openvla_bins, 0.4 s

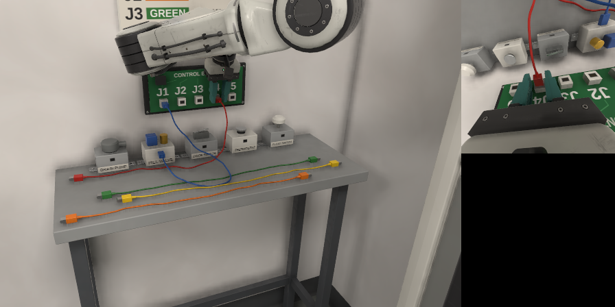R -37 -174 1173, -13 76 63, -93 14 -35, 28. Base. Camera 1371, 2 -91 -42

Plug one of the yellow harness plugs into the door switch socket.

125 123 107 129 117 123 76 128 128 128
